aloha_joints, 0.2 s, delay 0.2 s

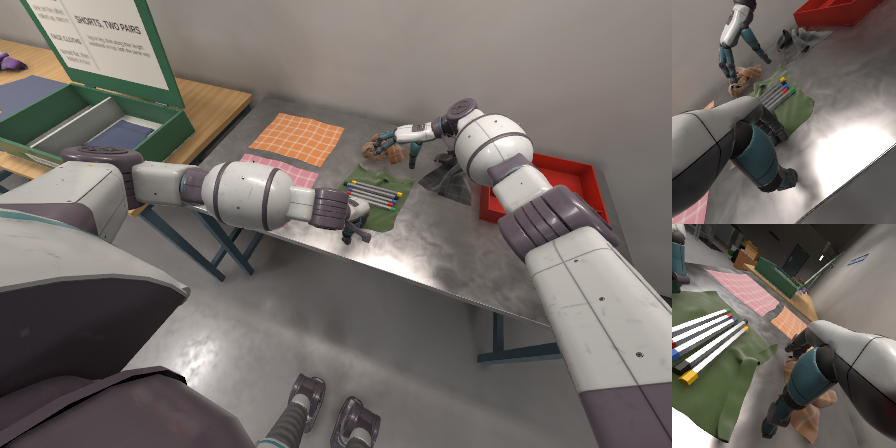R joints 83 4 -63 33 107 -67 -88, 866 109 60, 5 25 -97, -12 96 24, 119, tips 22 -14 152, 30 130 153, 6 130 155. L joints 66 54 -82 127 21 -72 74, 532 137 22, -5 0 -100, -99 11 5, 54, tips 21 -21 153, 30 -95 154, 6 -96 154. Torso joints 513. Base. Head 24 57. Camera 155 28 671, 49 22 -84, 41 -91 0
[1.145, 0.947, -1.425, 2.219, 0.372, -1.255, 1.296, 0.46, 0.021, -0.021, 0.153, 0.030, -0.095, 0.154, 0.006, -0.096, 0.154, 1.451, 0.069, -1.101, 0.569, 1.873, -1.170, -1.536, 1.00, 0.022, -0.014, 0.152, 0.030, 0.130, 0.153, 0.006, 0.130, 0.155, 0.513, 0.000, 0.000, 0.000, 0.421, 1.001]

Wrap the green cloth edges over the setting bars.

[1.157, 0.948, -1.415, 2.232, 0.401, -1.274, 1.287, 0.47, 0.021, -0.021, 0.153, 0.030, -0.097, 0.155, 0.005, -0.096, 0.155, 1.447, 0.152, -1.172, 0.740, 1.884, -1.099, -1.385, 0.88, 0.022, -0.001, 0.153, 0.030, 0.121, 0.155, 0.006, 0.121, 0.155, 0.513, 0.000, 0.000, 0.000, 0.420, 1.001]
